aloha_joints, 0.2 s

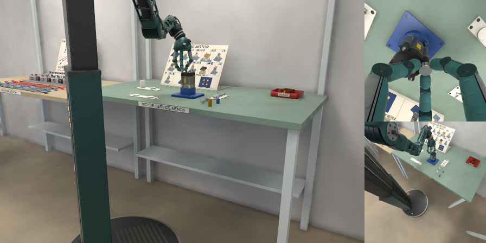R joints -52 35 70 -42 -107 -93, 427 334 1002, 0 0 -100, -68 73 0, 19, tips 0 -17 152, 16 9 152, -15 9 152. Torso joints 826. Base. Camera -227 -1204 1166, 38 89 -26, 92 -39 0
[-0.914, 0.612, 1.214, -0.729, -1.865, -1.615, 0.13, 0.000, -0.017, 0.152, 0.016, 0.009, 0.152, -0.015, 0.009, 0.152, 0.826, 0.000, 0.000, 0.000]

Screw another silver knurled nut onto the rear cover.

[-0.904, 0.502, 1.417, -0.646, -1.623, -2.060, 0.14, 0.000, -0.018, 0.151, 0.016, 0.010, 0.152, -0.017, 0.010, 0.152, 0.826, 0.000, 0.000, 0.000]
